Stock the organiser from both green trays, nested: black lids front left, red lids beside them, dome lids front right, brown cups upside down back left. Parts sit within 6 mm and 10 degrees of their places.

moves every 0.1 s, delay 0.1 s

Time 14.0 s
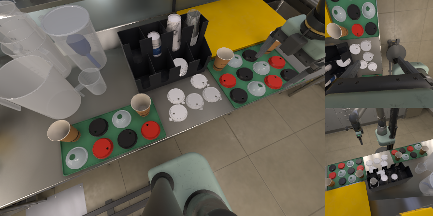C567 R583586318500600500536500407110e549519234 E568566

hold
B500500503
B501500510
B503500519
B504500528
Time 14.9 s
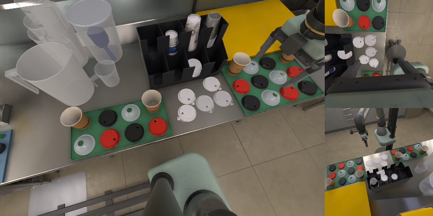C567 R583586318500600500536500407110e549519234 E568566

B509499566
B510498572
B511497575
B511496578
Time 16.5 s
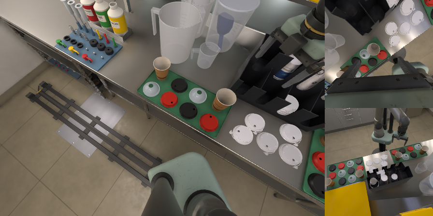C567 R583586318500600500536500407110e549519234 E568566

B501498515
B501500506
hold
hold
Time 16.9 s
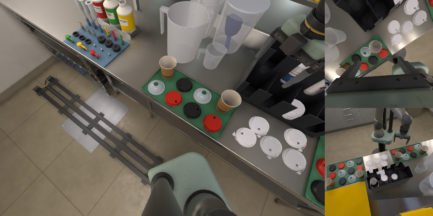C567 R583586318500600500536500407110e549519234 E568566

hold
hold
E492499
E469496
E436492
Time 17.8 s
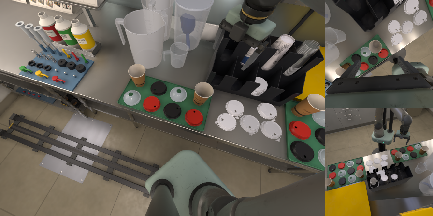C564 R549586341500600500567500426110e547520251 E547564

E408488
E444493
hold
hold
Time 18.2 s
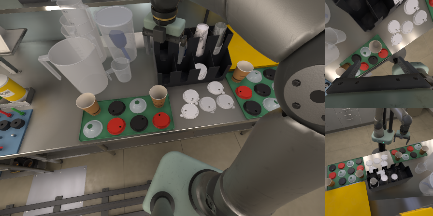C561 R500587351500600500592500461110e536521269 E522560

hold
hold
hold
hold
R494512494500499500487
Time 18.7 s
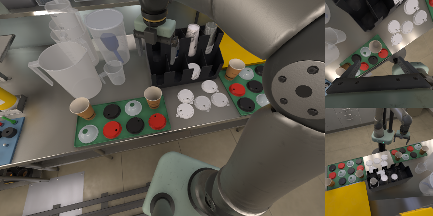C561 R496587351500600500593500464110e535521270 E520560

R488524488500498501500
R484533483500497501500
R482539480501496501500
R480542479501496502500
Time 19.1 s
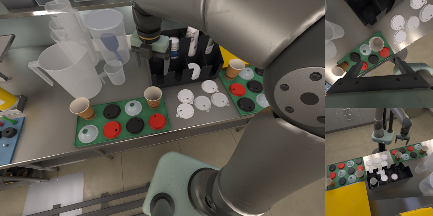C561 R490599346499600500594501467097e534521269 E520560

R480541479501496502500
R481541479500497502500
R481541479500497502500
R481541479500496502500
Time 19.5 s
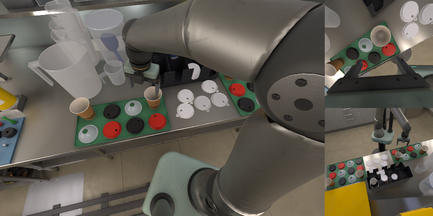C561 R482617337496600501596504472097e532521269 E520560

R480541479501496501500
R480541479501496501500
R480541479500496502500
R481541480500497502500
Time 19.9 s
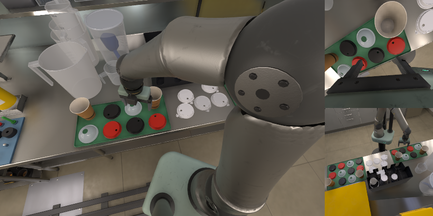C561 R473636327495600501598506479097e527523273 E520560

R482541481501497502500
R488536486
R495528493500499501500
R498515498
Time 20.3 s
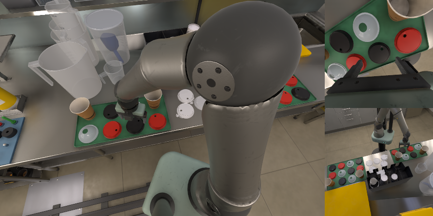C561 R466653320492600502598508482097e519527280 E520560

hold
hold
hold
R500509501500498500500
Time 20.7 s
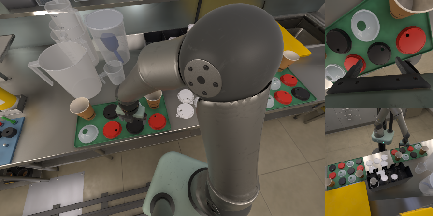C561 R466655320492600502598508482097e518529282 E520560

R500518501500496500500
R500521501
R501519501500499500500
R500517500
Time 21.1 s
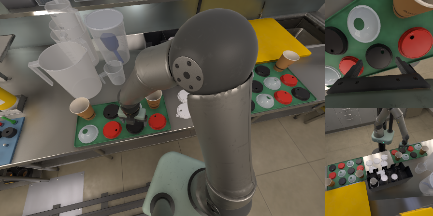C561 R466662320492600501599508486097e515531286 E520560

R500515500
R500508500
hold
hold
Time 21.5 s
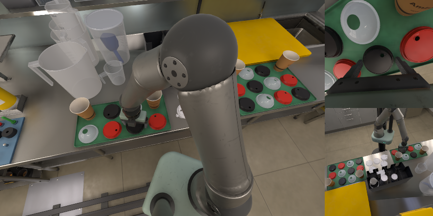C561 R466667321492600501599508486097e512534289 E520560

R500500500500500500487
hold
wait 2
R500500500500500500494
R500499500
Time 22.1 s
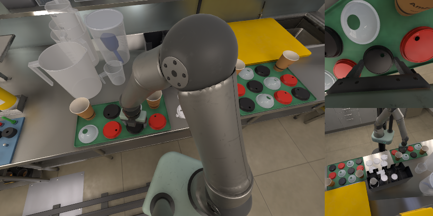C561 R466667321492600501599508486088e512534289 E520560

R500495500
R500486500
R500475500
R500462501
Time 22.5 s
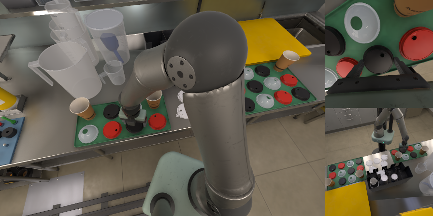C561 R466663320492600501599508486088e514533287 E520560

R501452502500501500500
R505450508500505500500
R508454517501509500500
R512464526501514501500
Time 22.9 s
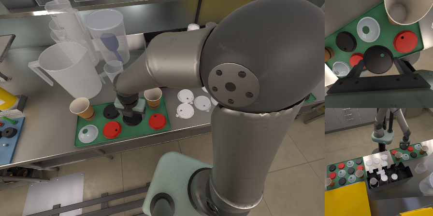C561 R468642323492600502598509481088e522525277 E520560

R515474530501517502500
R516484533501518502500
R517490533502518501500
R517493533502518501500
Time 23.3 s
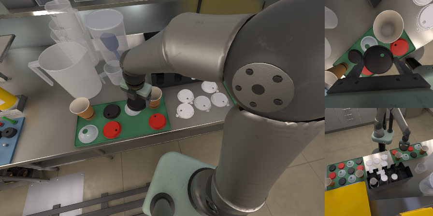C561 R474632337490599506590511457088e527523274 E520560

R517493533502519502500
R516494533502519502500
R516494533502518502500
R517493533502518502500
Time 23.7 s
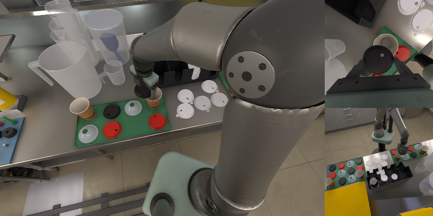C561 R482629351491599511574515434088e528524277 E520560

R517493533502518502500
R517493533502518501500
R517493533502519501500
R517493533502519502500
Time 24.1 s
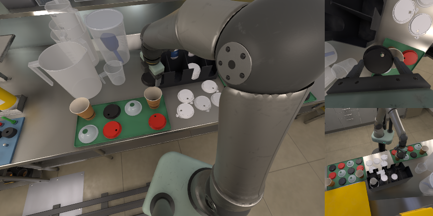C561 R490626365492598517552518417088e528526282 E520560

R517494533502518502500
R516494534502517502500
R514495534502516501500
R508499533501512501500
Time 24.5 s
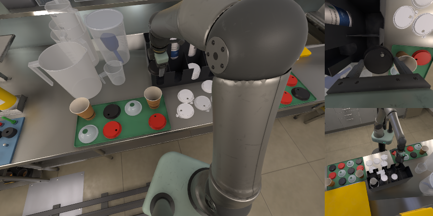C561 R497623380494598521527522406088e527529288 E520560

R502503529501506500500
R500503517501502500500
R500501505
R500499500
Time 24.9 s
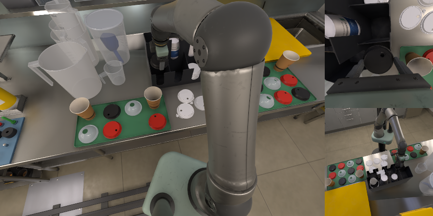C561 R499624390496597522518522404088e525534296 E520560

hold
R499501500
R498508505
R497516510
R498524510
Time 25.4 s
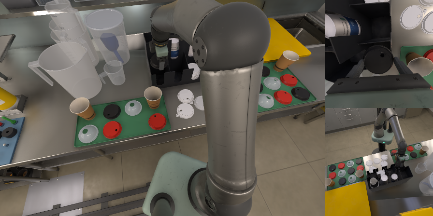C561 R498625391496597522519523404088e524535297 E520560

R498529506
R499536502
R500540500
R500539499
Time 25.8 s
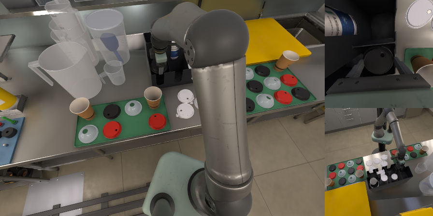C561 R497638394496597522519522404088e522540303 E520560

R500535499
R500528499
R500521500
R500512500
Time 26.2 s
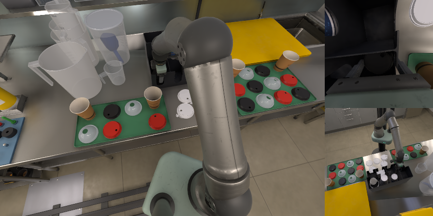C561 R497653393496597522519523404088e520545308 E520560

hold
R500500499
hold
R500500500500500500510
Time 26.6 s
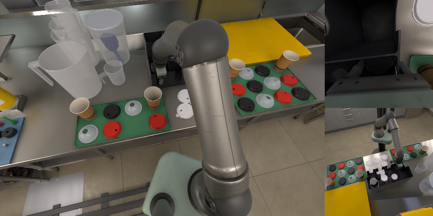C561 R497656393496597522519523404088e520546310 E520560

hold
hold
hold
R500497499
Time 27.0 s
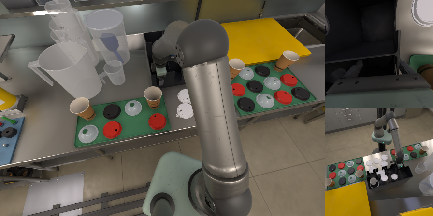C561 R497656393496597522519523404098e520546310 E520560

R501485497
R501470494
R502458491
R503453488
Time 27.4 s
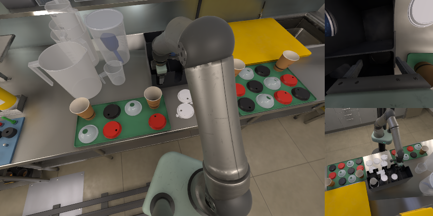C561 R498650392496597522519523404098e521542306 E520560

R504455481499498500500
R507462472499496499500
R516477464499492499500
R525491460498489499500
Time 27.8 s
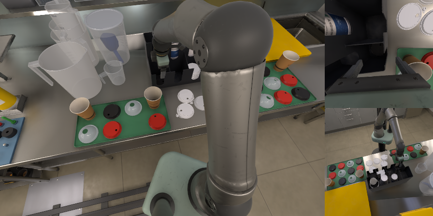C561 R500630383495597522522522405098e525532293 E520560

R536500467498488499500
R543505476498487499500
R549508484498488498500
R551510489498489498500
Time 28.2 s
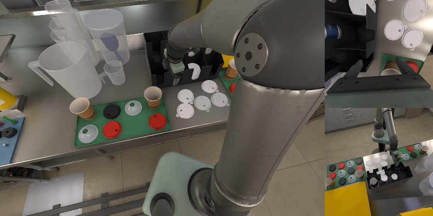C561 R514629369493598519539520410098e535525282 E520560

R551510492498489499500
R551510493498489499500
R551510492498489499500
R552510492499489499500
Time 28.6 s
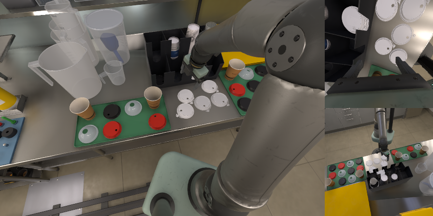C561 R537633364492599515554517418098e542524281 E520560

R552510492499489498500
R551509492499490498500
R551509492498490499500
R552510492498489499500
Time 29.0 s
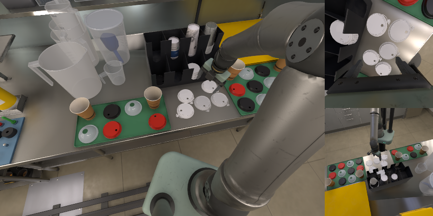C561 R559637360492599512567515427098e550525282 E520560

R552510492499489498500
R551509492499489498500
R551509492499489499500
R552510492499489499500
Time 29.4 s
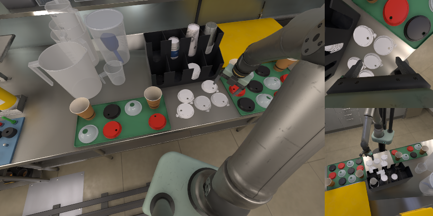C561 R582642357492599509579512440098e559527286 E520560

R552510492499489498500
R551510492498490498500
R551510492498490499500
R549511492499490499500
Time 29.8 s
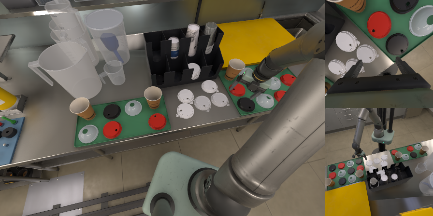C561 R605646353492600505588510453098e570532290 E520560

R536517495500492499500
R520520497500496499500
R508514499499498499500
hold
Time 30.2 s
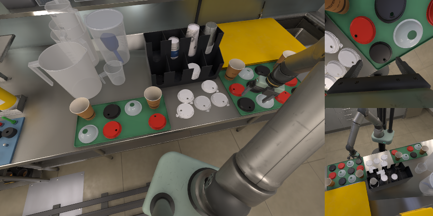C561 R621653350492600503593509464098e580538293 E520560

hold
hold
R500509500
R500519500
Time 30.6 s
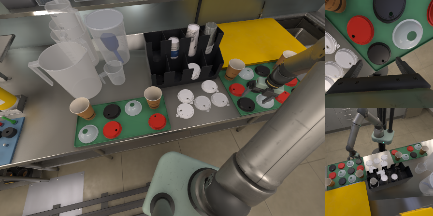C561 R621654350493600502593508464098e580539294 E520560

R499523500
R500521500
R500518500
R500515500
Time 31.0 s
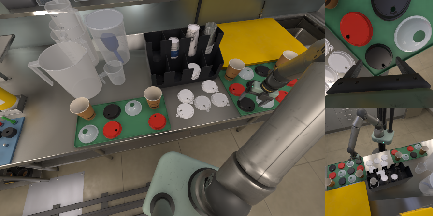C561 R621663350493600502593508464098e583543298 E520560

R500509500
hold
hold
hold
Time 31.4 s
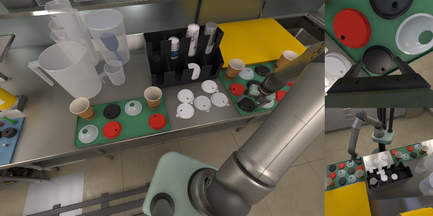C561 R621667350493600502593508464098e584545299 E520560

R500500500500500500486
hold
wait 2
R500500500
R500498500500500500494
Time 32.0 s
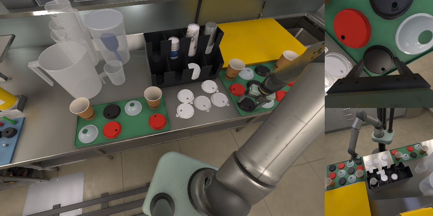C561 R621667350493600503593508464088e584544299 E520560

R500491500
R499482500
R494475501501502500500
R486472503501504500500
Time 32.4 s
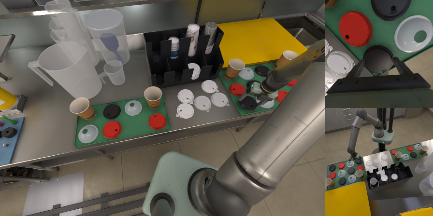C561 R621662350493600503593508464088e583542297 E520560

R474474505501506501500
R461481508501509501500
R453486510501511502500
R450487511501511502500
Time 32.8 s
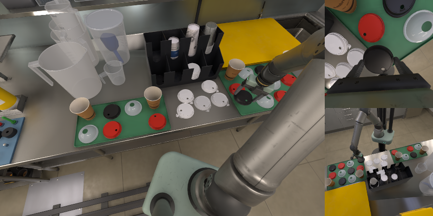C561 R607652353492600506588509453088e574535293 E520560

R450487511502512502500
R449487511502512502500
R449487511501512502500
R449487511501512502500
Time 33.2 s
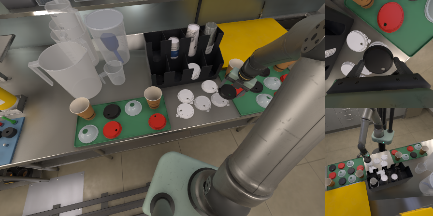C561 R585646358491599510578513439088e563530290 E520560

R449487511502512501500
R449487510502512501500
R450487511502512502500
R450487511502512502500
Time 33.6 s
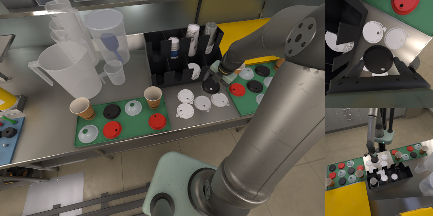C561 R562640363492599514565516425088e552527286 E520560

R450487511502512502500
R450487511502512502500
R450487511502512502500
R449487510502512502500
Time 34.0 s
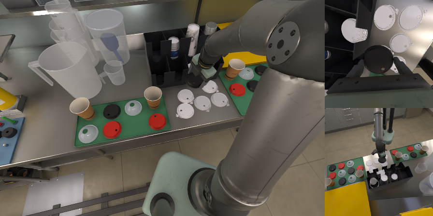C561 R540634368492598518549520415088e544525283 E520560

R450487510502512502500
R450487511502512502500
R451488512501512501500
R451488514501511501500
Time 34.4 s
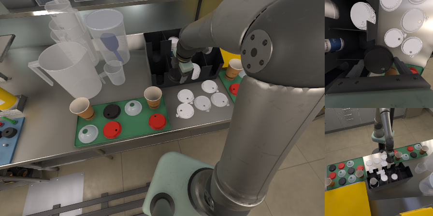C561 R518629373493597522532523408088e536525283 E520560

R456491520502510502500
R464495529502508502500
R475499534501505501500
R485502532
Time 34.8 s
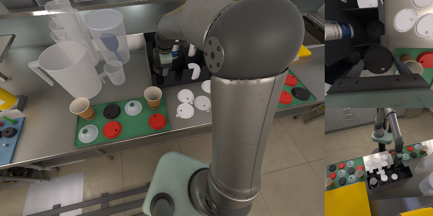C561 R501625384495597525519525405088e527529289 E520560

R493503523
R498502511
hold
hold
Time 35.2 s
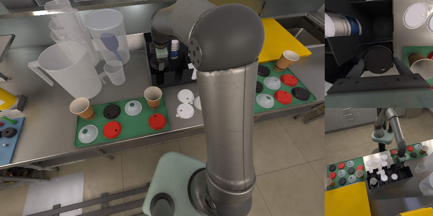C561 R498626392495597525518525405088e523535297 E520560

hold
R499507503497500499500
R498516506495500499500
R498526505
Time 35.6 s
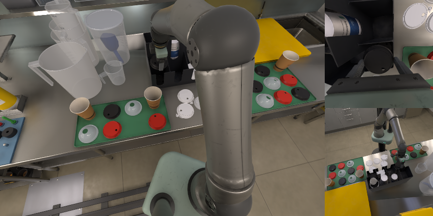C561 R498628393496597522518523404088e523536298 E520560

R500532501
R500536499500500500500
R500538500
R500534499
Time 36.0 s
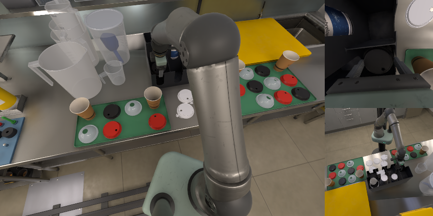C561 R497643393496598520518521404088e521541304 E520560

R500528499
R501523499
R501518499
R500510500
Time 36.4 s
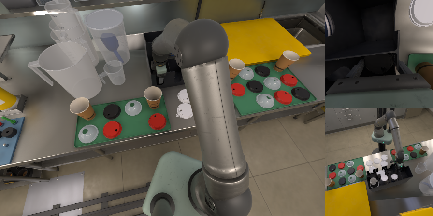C561 R498655393496598520518521404088e519546309 E520560

hold
hold
hold
R500500500500500500510
hold
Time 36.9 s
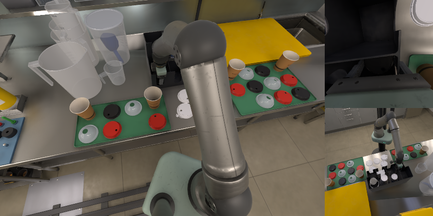C561 R498656393496598520518521404088e519547310 E520560

hold
hold
R500492498
R501478495
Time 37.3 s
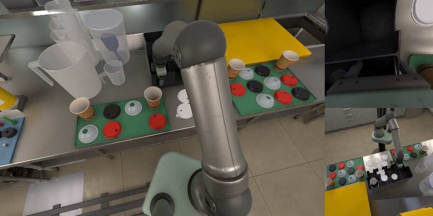C561 R498656393496598520518521404098e519547310 E520560

R502463492
R502454490
R503452486499499499500
R504454480499497499500
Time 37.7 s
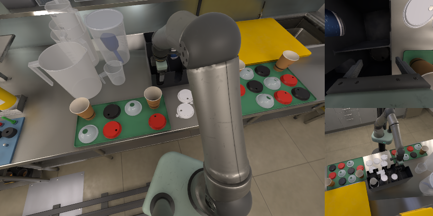C561 R498642390496598521518521404098e521539302 E520560

R503461471499492499500
R500472462499487499500
R491484460498484499500
R478494463498482498500
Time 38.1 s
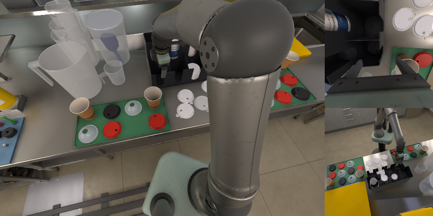C561 R499625378495598519530520407098e526529288 E520560

R467502469498482498500
R458508474498483498500
R454511478497483498500
R452513479497483499500
